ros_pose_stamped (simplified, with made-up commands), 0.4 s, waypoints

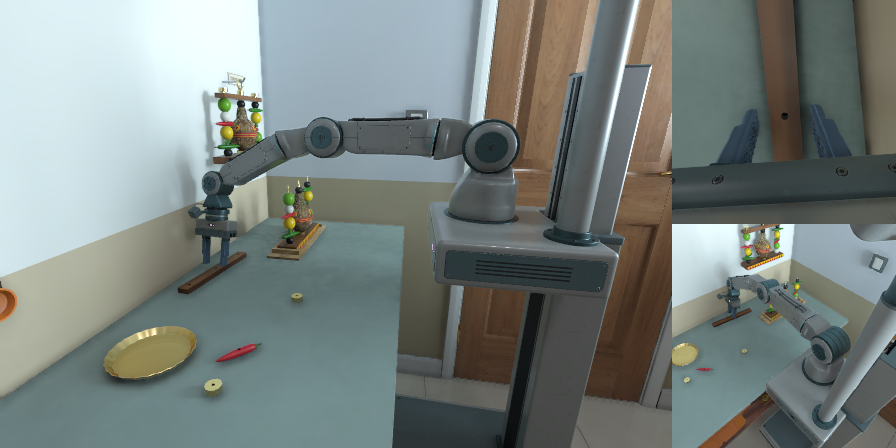R 770 -2 38, 2 21 -98, 99 -10 0, 48. Base. Camera 229 862 434, 20 -94 -28, -98 -21 1
pose: {position: {x: 0.7705, y: -0.0022, z: 0.0383}, orientation: {x: -0.739, y: -0.666, z: -0.078, w: 0.070}}
gripper: {position: 0.0481}
base: {forward: 0.0000, left: 0.0000, turn_left: 0.000}

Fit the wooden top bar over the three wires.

pose: {position: {x: 0.7711, y: -0.0023, z: 0.0156}, orientation: {x: -0.740, y: -0.665, z: -0.078, w: 0.069}}
base: {forward: 0.0001, left: 0.0000, turn_left: 0.000}
